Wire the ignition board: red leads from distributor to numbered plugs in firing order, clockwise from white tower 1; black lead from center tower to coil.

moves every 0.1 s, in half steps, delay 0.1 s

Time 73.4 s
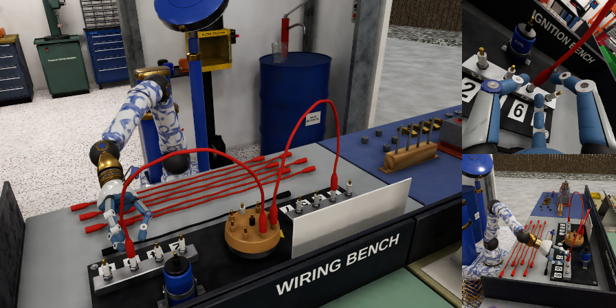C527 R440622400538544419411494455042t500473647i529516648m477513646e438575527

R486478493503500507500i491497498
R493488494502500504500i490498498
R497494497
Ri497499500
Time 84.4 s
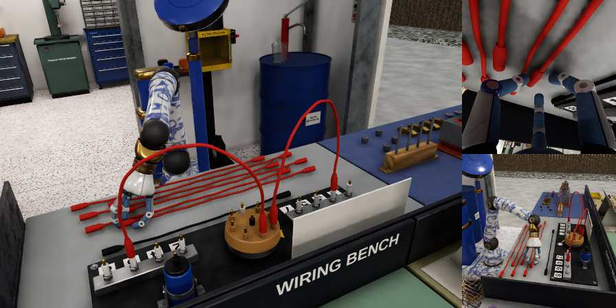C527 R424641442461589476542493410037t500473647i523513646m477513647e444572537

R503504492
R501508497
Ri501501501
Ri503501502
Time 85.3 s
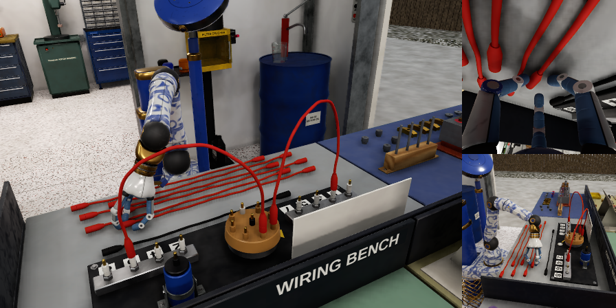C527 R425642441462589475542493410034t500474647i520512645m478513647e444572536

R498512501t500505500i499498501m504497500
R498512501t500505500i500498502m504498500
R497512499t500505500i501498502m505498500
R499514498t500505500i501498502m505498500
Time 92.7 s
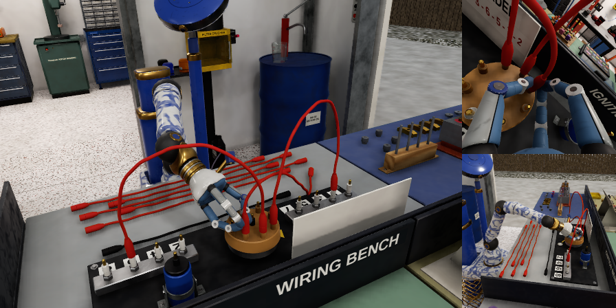C527 R502617403565546439432500427008t500482645i506508642m496508643e448578521

R499494498
hold
hold
R495496498500502500500t500523487i482485484m519485482
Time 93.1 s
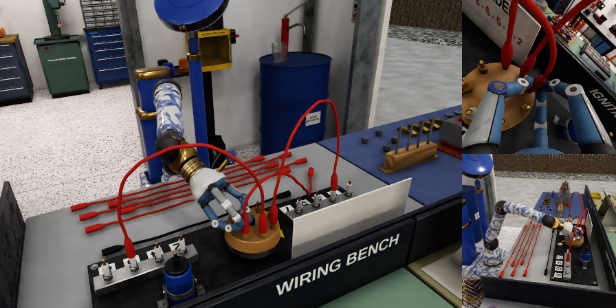C527 R502616403565547440432500427009t500482645i506508642m495508643e448578521

R490496498t500508496i493495495m507494495
R490494498500502500500t500499500i500501500m499500500
R491494499t500499500i501501500m499501500
R491490504t500500499i501501500m499502500
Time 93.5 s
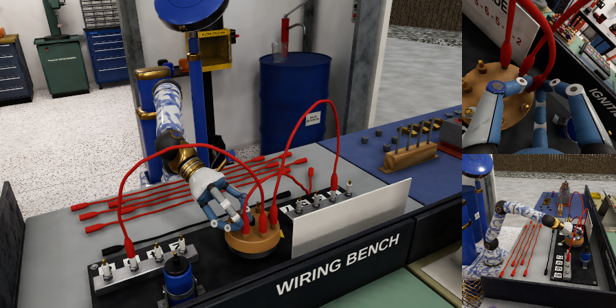C527 R501616403564547440431501427012t500479646i507508643m494507643e448578521

R487486510t500500499i502501500m499502500
R480480515t500496499i507503501m493504501
R475474524500498500500t500493500i511504502m488505502
R472468536500490504500t500495501i512503503m487504502
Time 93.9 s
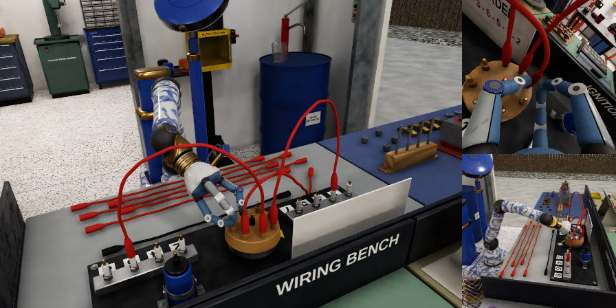C527 R498613405564547439431500428020t500476645i511511643m489511644e447577523

R473464549497480508500t500499501
R480470561496470510500i506501502m494501502
R489478572495464513500m497500501
R500488576495464515500
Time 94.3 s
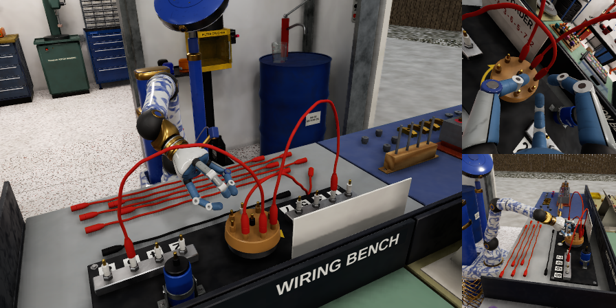C527 R493606417570550449443495418036t500473646i522513646m478514646e444574529

R505492578495464515500
R509496579495462515500
R513498577497462514500t500499500
R519500575497462514500
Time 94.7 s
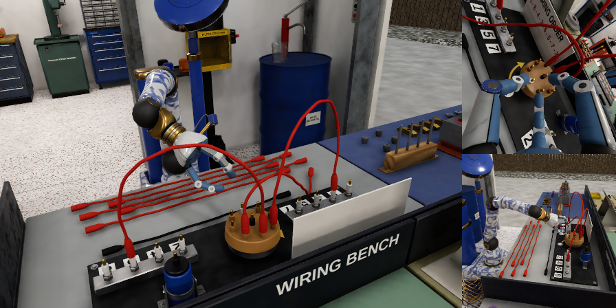C527 R494604434576555465467486407037t500474646i523513647m477513647e443572536

R527502573495462515500
R536504569495462515500
R545506566495462515500
R551508559495462515500
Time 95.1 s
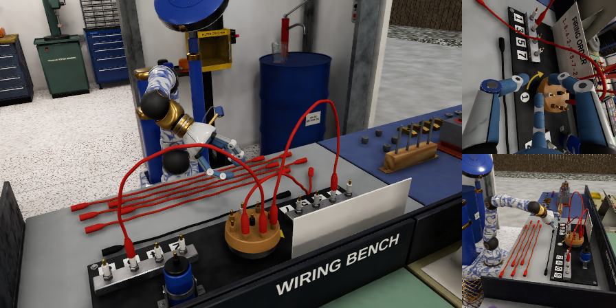C527 R500605449576562483495481402037t500473646i523513647m477513647e443572540

R558510554497464512500
R563512547497464512500
R566512544495464513500
R567512539495464515500
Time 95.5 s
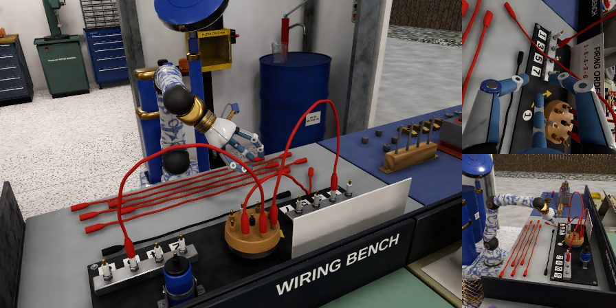C527 R513608461572570501522478405037t500473646i523513647m477513647e445572539

R569512540495464515500
R569514540495464513500
R567512541495464513500
R567512541497464512500
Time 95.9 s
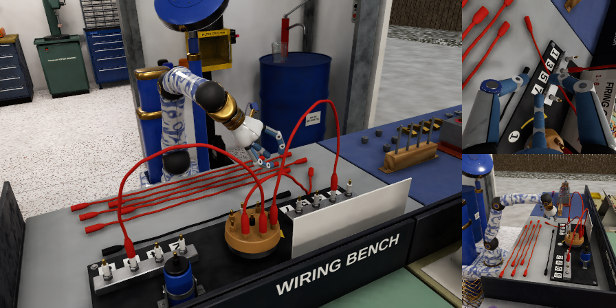C527 R527611470562577516549478415037t500473646i523513647m477513647e450574532

R569514540497464512500
R569514540495466513500
R569512540495466513500
R568514543494464511500
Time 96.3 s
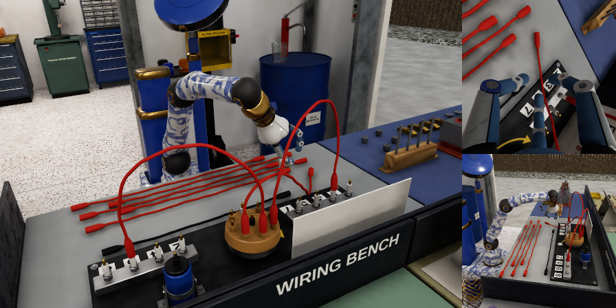C527 R541614479548584527571482432037t500473646i523513647m477513647e459578524

R567518541496464510500
R564524544497464512500
R556532544495466513500
R541542546495466513500
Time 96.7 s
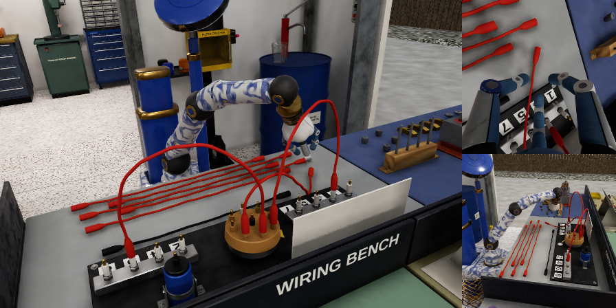C527 R554618488531588535588487454037t500473646i523513647m477513647e474587516

R529548542496468510500
R521550530497474508500
R517546519497482508500
R512538512
